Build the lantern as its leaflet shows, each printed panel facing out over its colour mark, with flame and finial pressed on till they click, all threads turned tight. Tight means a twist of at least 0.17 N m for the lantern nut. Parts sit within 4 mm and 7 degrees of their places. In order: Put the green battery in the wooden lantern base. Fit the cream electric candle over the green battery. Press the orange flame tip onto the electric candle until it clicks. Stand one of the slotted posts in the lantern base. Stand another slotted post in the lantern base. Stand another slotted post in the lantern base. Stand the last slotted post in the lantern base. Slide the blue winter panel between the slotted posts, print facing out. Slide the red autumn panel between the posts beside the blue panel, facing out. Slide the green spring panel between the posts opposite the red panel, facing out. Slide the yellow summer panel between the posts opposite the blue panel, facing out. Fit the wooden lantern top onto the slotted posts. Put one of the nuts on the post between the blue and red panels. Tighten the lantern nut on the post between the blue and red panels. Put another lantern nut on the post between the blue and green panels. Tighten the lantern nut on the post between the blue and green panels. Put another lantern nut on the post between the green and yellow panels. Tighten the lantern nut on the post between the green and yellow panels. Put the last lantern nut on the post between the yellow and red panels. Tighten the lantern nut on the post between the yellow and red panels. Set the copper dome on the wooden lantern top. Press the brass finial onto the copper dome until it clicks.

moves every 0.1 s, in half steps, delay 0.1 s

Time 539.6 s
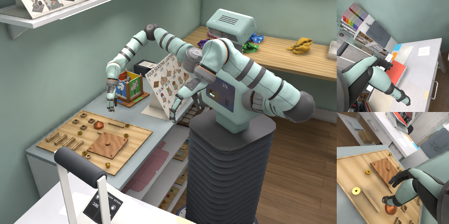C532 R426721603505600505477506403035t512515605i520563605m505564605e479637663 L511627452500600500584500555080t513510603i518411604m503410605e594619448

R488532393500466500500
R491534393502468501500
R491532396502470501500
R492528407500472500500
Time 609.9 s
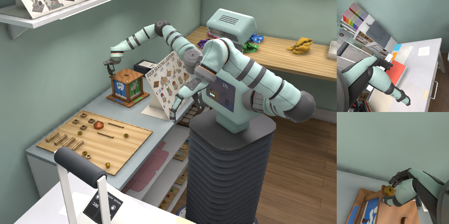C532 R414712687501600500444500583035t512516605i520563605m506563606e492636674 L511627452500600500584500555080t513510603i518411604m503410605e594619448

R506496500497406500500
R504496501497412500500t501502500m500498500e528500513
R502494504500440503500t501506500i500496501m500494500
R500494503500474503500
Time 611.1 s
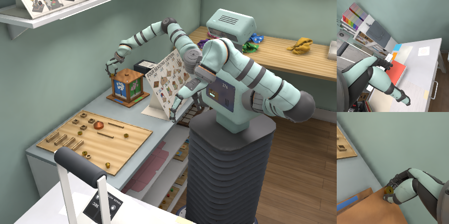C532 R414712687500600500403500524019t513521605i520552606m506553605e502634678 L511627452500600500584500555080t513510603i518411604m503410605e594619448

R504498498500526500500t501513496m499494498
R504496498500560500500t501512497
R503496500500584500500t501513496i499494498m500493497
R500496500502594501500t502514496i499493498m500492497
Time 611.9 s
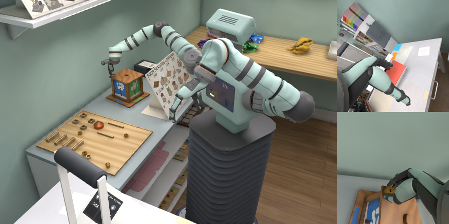C532 R414712688500600500472500596016t513524605i520552605m506553606e491636673 L511627452500600500584500555080t513510603i518411604m503410605e594619448

R503496497501600498500e432534448
R503496497501600498500
R501496496500580500500t501509498i500496499m500495498
R502496494500540500500t500501500i500499500m500499500
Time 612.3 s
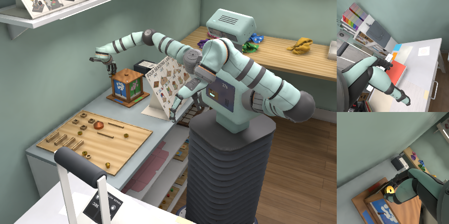C532 R413712687500600500544500590016t513524605i520552605m506554606e476644663 L511627452500600500584500555080t513510603i518411604m503410605e594619448

Rt500499500i500501500m500501500
Rt500499500i499502500m500501500
R504496498500500500500t500498500i500502500m500502500
Rt500498500i500503500m500503500
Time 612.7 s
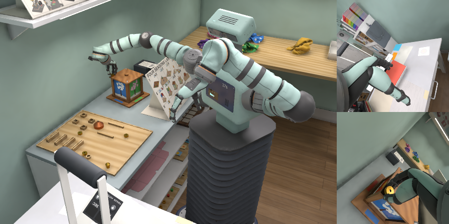C532 R414712687500600500553500585020t512521605i520554606m506555606e473647659 L511627452500600500584500555080t513510603i518411604m503410605e594619448

Rt501493499i500508499m500508499
Ri500508499
Rt500496500i500506500
hold
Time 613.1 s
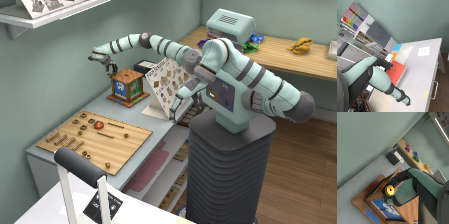C532 R413712687500600500554500584033t513516604i520561605m506562605e472647659 L511627452500600500584500555080t513510603i518411604m503410605e594619448

hold
R503496500
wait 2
R503496500500460500500
R504496501500418500500
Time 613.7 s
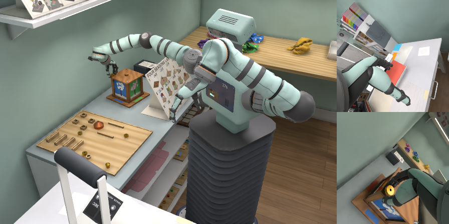C532 R413712687500600500550500587035t512515605i520563606m506564605e472647659 L511627452500600500584500555080t513510603i518411604m503410605e594619448

R507494501500404500500
R506494500499404502500
R503496500499404502500
R503496500499404502500
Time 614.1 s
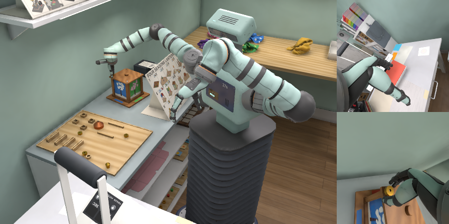C532 R414712687500600500480500598035t512515605i520563606m506564605e485639670 L511627452500600500584500555080t513510603i518411604m503410605e594619448

R503498500497404500500
R504498501497402500500
R504496501499404502500e544490519
R504494501499412502500t500504500i500497500m500498500
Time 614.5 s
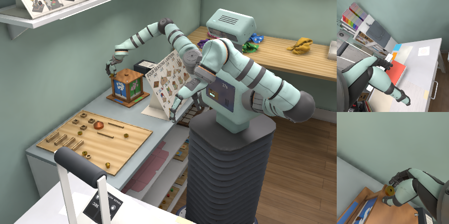C532 R414712687501600500419501559035t512515605i520563606m506564605e497633676 L511627452500600500584500555080t513510603i518411604m503410605e594619448

R503494503499444502500t500507500i500494500m500495500
Ri500494500
R502496501499496502500t500506500i500494500m500495500
Rt500505500i500494500m500495500
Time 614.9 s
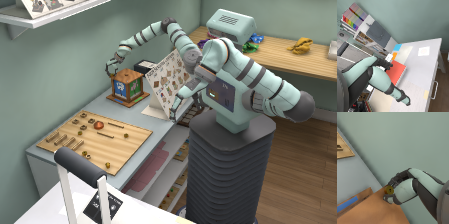C532 R414712687500600500404500529024t512521605i520557606m506559605e501633678 L511627452500600500584500555080t513510603i518411604m503410605e594619448

Rt500505500i500494500m500495500
Rt500500499i500499500m500495500
hold
Rt501508498i499495499m500498499
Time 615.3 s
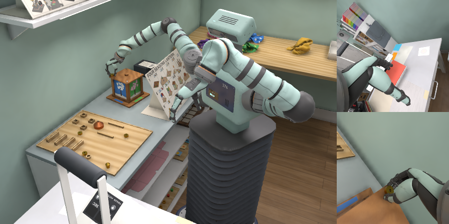C532 R414712687500600500404500529020t512522605i520554606m506555606e501633678 L511627452500600500584500555080t513510603i518411604m503410605e594619448

Rt502515497i499492498m499497498
R504496498500504500500
R504496498500536500500t501513497m499496498
R503496500500572500500m500495498
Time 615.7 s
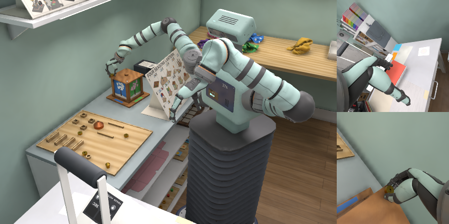C532 R414712687500600500406500534017t512524605i521554606m505555605e501633678 L511627452500600500584500555080t513510603i518411604m503410605e594619448

R500496500500590500500t502514496i498492497m500494498
R500496500503596500500t503515495i498491497m500493497
R501496498503598500500t504516495
R501496498502598501500
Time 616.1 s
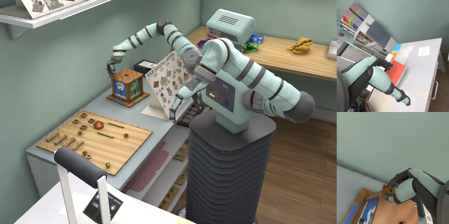C532 R414712687500600500447501585016t511524604i520552605m505555605e495635675 L511627452500600500584500555080t513510603i518411604m503410605e594619448

R501496498500598500500
R503496497501598498500e428534452
R503496497501598498500
R501494496503594500500t502513496i499493498m500494498
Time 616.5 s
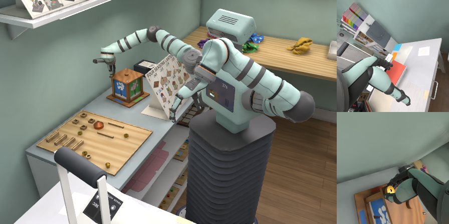C532 R413712687500600499518501598016t512525604i520552605m505555605e482641668 L511627452500600500584500555080t513510603i518411604m503410605e594619448

R503496497501564498500t501506499i500497499m500497499
R503496497501526498500t500499500i500501500m500501500
Rt500499500
Rt500498500i499502500m500502500
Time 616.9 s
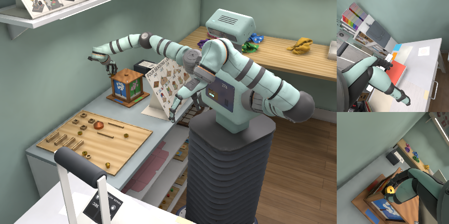C532 R413712687500600500554500584019t511523605i521553606m505556605e472647659 L511627452500600500584500555080t513510603i518411604m503410605e594619448

Rt500498500i500502500m500502500
Rt501496500i500505500m500504500
Rt501493500i500509500m500507500
Rt501494500m500505500
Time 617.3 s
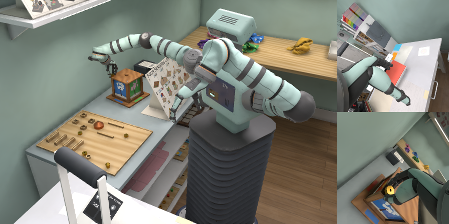C532 R413712687500600500553500585025t512520605i520557606m505559605e472647659 L511627452500600500584500555080t513510603i518411604m503410605e594619448

Ri500505500
hold
hold
hold
hold
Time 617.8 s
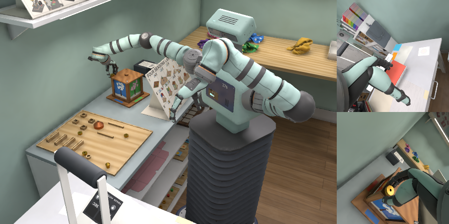C532 R413712687500600500553500585035t512515605i520563606m505563605e472647659 L511627452500600500584500555080t513510603i518411604m503410605e594619448

R503496500500460500500
R504496501500418500500
R507496501499404502500
R506494500499402502500
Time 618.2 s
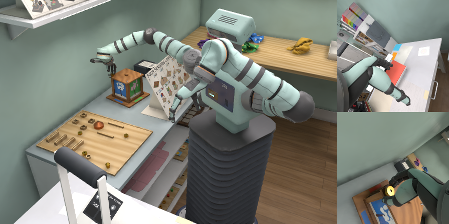C532 R413712687501600501517499599035t512515605i520563606m505563605e478643665 L511627452500600500584500555080t513510603i518411604m503410605e594619448

R504496498499402502500
R504496498497402500500
R504496498497402500500
R503496500499404502500
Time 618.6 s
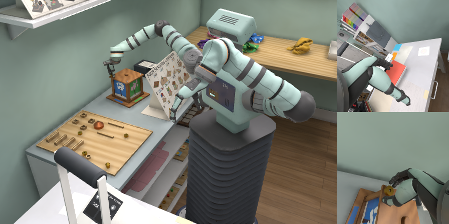C532 R414712687501600500445500584035t512515605i520563606m505563605e492636674 L511627452500600500584500555080t513510603i518411604m503410605e594619448

R504496501497406500500
R504496501497412500500t500503500i500497500m500498500e528498513
R503494503500442503500t500507500i500494500m500495500
R500494503500476503500
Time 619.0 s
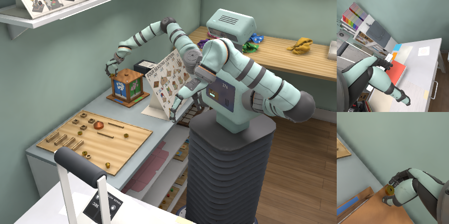C532 R414712687501600500405501532033t512516605i520562606m505562605e501633678 L511627452500600500584500555080t513510603i518411604m503410605e594619448

R502496501t500506500i500494500m500495500
Rt500505500i500494500m500495500
Rt500504500i500494500m500495500
Rt500499500i500498500m500495500
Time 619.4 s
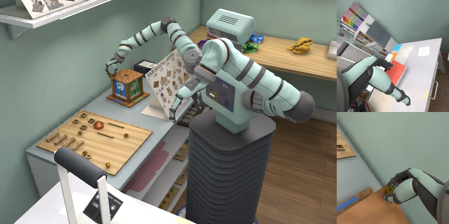C532 R414712687500600501404500527021t512523605i520556606m505557605e501633678 L511627452500600500584500555080t513510603i518411604m503410605e594619448

Rm500495500
Rt501507498i499496499m500499499
Rt501514496i499493498m500498498
R503496500500504500500t501515496m500498498
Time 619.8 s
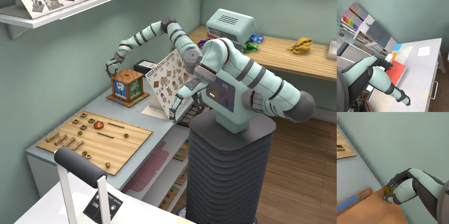C532 R414712687500600500404500527019t512522605i520554606m505554605e501633678 L511627452500600500584500555080t513510603i518411604m503410605e594619448

R504496498500530500500t501513497i499493498m500496498
R503496497500566500500t502512497
R501496498500586500500t503512497i498492498m499495498
R500496500502594501500t504514496i498491497m499494498
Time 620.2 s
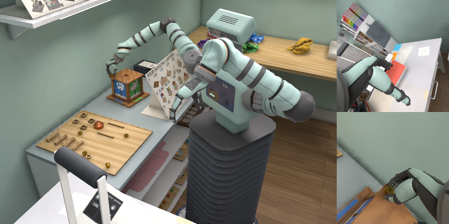C532 R414712687501600500418501557017t511524604i521554606m506554605e500633677 L511627452500600500584500555080t513510603i518411604m503410605e594619448

R500496500502598501500t504515496
R501496498503600500500m500494498
R501496498501600498500t503516495
R501496498501598498500
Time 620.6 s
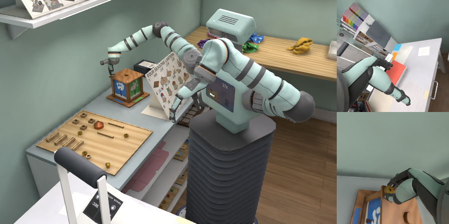C532 R414712687500600500477500597017t512524604i520554606m505554605e490637673 L511627452500600500584500555080t513510603i518411604m503410605e594619448

R503496497501598498500e430536446
R504496498501598498500t504515496
R501494496502572501500t502507498i499496499m500497499
R503496497502532501500t500499500i500501500m499500500
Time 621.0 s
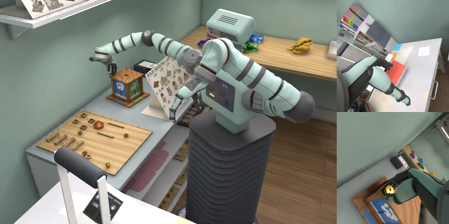C532 R413712687500600499547501588017t511524604i520554606m505554605e475645662 L511627452500600500584500555080t513510603i518411604m503410605e594619448

Rm500501500
Rt500499500i500502500m500502500
Rt501498500i500502500m500502500
Rt501497500i500503500m500503500
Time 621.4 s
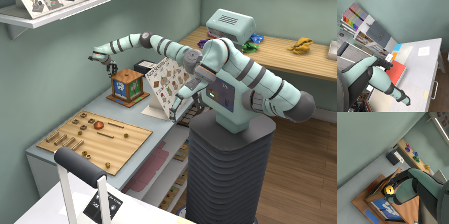C532 R414712687500600500553500585021t511522604i520556606m505556605e473647660 L511627452500600500584500555080t513510603i518411604m503410605e594619448

Rt501492500i500508500m500507500
Rt501494500
Rt501496500
Ri500501500
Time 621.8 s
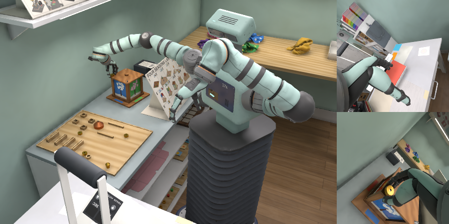C532 R413712687500600500553500585034t512516605i520563606m505562605e473647660 L511627452500600500584500555080t513510603i518411604m503410605e594619448

R504496498
hold
hold
R503496500500494500500
R503496500500458500500
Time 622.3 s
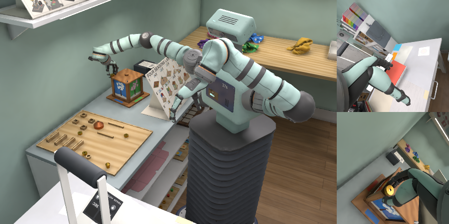C532 R413712687500600500553500585035t512515605i520563606m505563605e473647660 L511627452500600500584500555080t513510603i518411604m503410605e594619448

R504496501500418500500
R506494502500400500500
R506494500499398502500
R504494498497396500500
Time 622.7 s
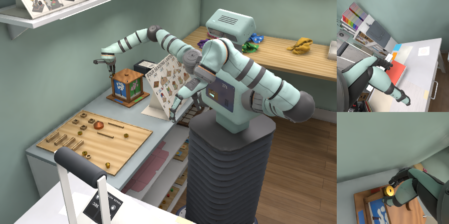C532 R414712687500600501495499600035t512515605i520563606m505563605e483641668 L511627452500600500584500555080t513510603i518411604m503410605e594619448

R503496500498396499500
R503496500499396502500
R503496500499404502500t500504500i500495500m500498500
R504494501499440502500t500506500i500493500m500495500
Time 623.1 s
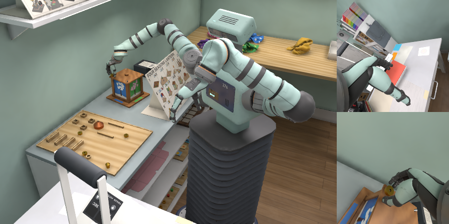C532 R414712687501600501426500567035t512515605i520563606m505563605e496634676 L511627452500600500584500555080t513510603i518411604m503410605e594619448

Ri500493499
Rt500505500i500493499m500495500
Rt500504500i500494500m500495500
Rt500504500i500497500m500495500
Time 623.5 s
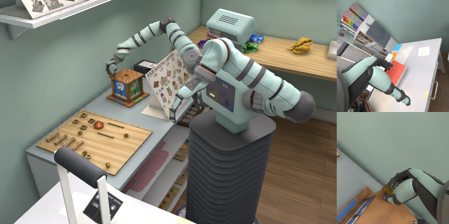C532 R414712687500600500415500553022t513521605i521555605m505557605e499632677 L511627452500600500584500555080t513510603i518411604m503410605e594619448

R503496500t500499500i499501500m500495500
Rt500499500m500495500
Rt501506499i499495499m500498499
Rt501516496i499490498m500495498
R503496500500506500500
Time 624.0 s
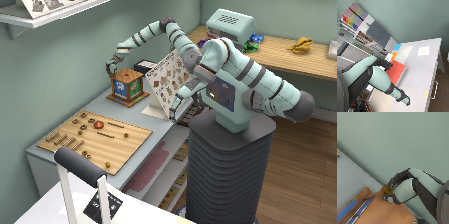C532 R414711687500600500415500553021t512521605i520555605m505553606e499632677 L511627452500600500584500555080t513510603i518411604m503410605e594619448

R503496500500540500500t502517495i499491497m500494497
R501496498500578500500t503517495i498490497m500493497
R501496498500596500500t504520493i498489496m500492496
R501496498502600501500t504522492i498488496m499491496
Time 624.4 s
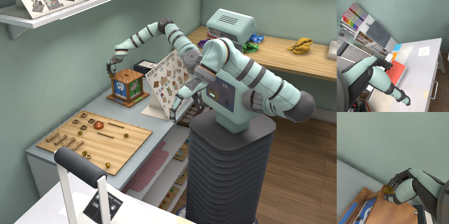C532 R414712687500600500435501576017t511523604i521553606m505553605e496634675 L511627452500600500584500555080t513510603i518411604m503410605e594619448

R501496498503600500500t505524491i498487495m499490495
R501496498501596498500e431536458
R503496497500586500500
R503494497502574501500t507524491
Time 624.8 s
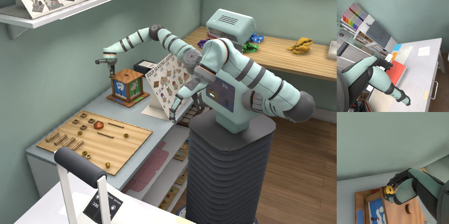C532 R414712687500600499503501600015t510524604i521552605m505553605e483641669 L511627452500600500584500555080t513510603i518411604m503410605e594619448

R504496498501558498500
R503496497501542498500t507520493i497491497m500489496
R504494498502528501500t508517494i497493497m500490496
R504496498502518501500t507514496i498494498m500492497
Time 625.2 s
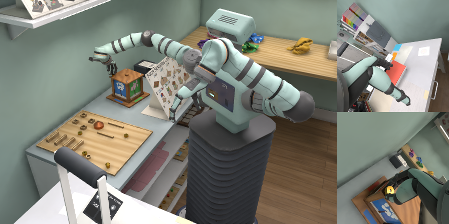C532 R413712687500600500546500589015t509525604i521550605m505554605e474646661 L511627452500600500584500555080t513510603i518411604m503410605e594619448

R504496498t502505499i500498499m500497499
Rt499500500i501500500m499500500
Rt500499500i500501500m500501500
Rt500498500i500502500m500501500
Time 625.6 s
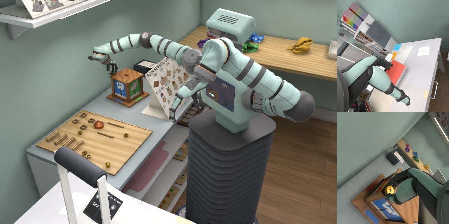C532 R413712687500600500553500585017t509524604i522551605m505556605e473647660 L511627452500600500584500555080t513510603i518411604m503410605e594619448

Rt501498500i500502500m500502500
Rt501494500i500507500m500506500
Rt502493500i500511500m500508500
Rt503494500i498511500m501505500
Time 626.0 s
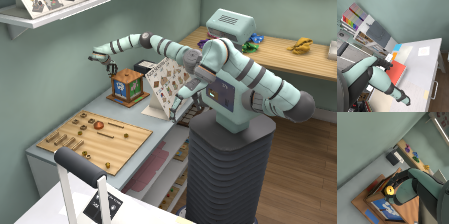C532 R413712687500600500553500585023t509521604i522555605m505558606e473647660 L511627452500600500584500555080t513510603i518411604m503410605e594619448

Ri498505500
hold
hold
Ri500499500
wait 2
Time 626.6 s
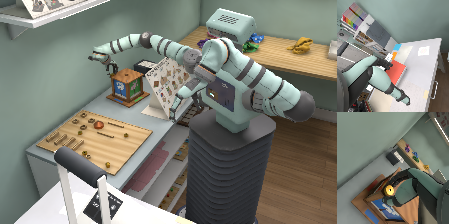C532 R413712687500600500553500585035t512515604i520564605m506563606e473647660 L511627452500600500584500555080t513510603i518411604m503410605e594619448

R503496500500466500500
R504496501500432500500
R506494500500420500500
R506494500499420502500
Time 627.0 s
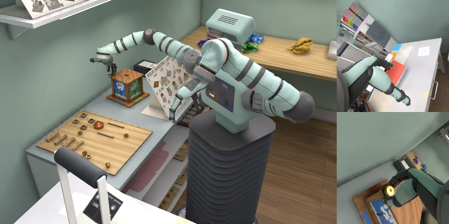C532 R413712687500600501523499597035t512515604i520563605m506563606e478644665 L511627452500600500584500555080t513510603i518411604m503410605e594619448

R504496501497420500500
R503496500498424499500t500502500i500497500m500497499
R501496498499454502500t500505500i500495500m500494499
R503496500499484502500m500495500
